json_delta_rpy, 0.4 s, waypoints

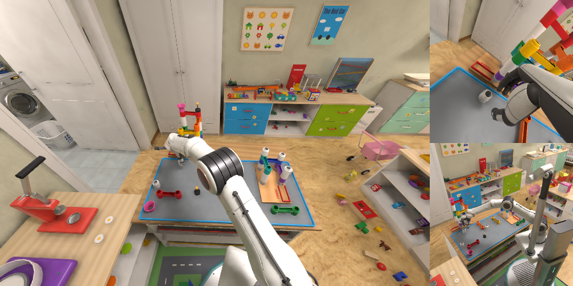R 588 602 878, -1 -2 -100, 95 30 -1, 51, tips 21 30 176, 34 102 178, 9 102 178, -14 57 93, -30 56 84. Base. Camera 21 187 1633, 70 24 -68, 32 -95 0

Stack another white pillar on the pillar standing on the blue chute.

{"arm": {"position": {"x": 4.5, "y": 34.8, "z": -8.7}, "rotation": {"roll": 0.6, "pitch": -0.2, "yaw": -0.5}, "grip": 0.38, "thumb": {"thumb_x": 0.1, "thumb_y": -0.2, "thumb_z": 0.0}, "index": {"index_x": 0.0, "index_y": 0.1, "index_z": 0.0}, "middle": {"middle_x": 0.0, "middle_y": 0.1, "middle_z": 0.0}, "ring": {"ring_x": 0.0, "ring_y": -0.1, "ring_z": 0.0}, "little": {"little_x": 0.8, "little_y": 0.1, "little_z": -0.3}}, "base": {"forward": -0.1, "left": -0.1, "turn_left": 0.0}}
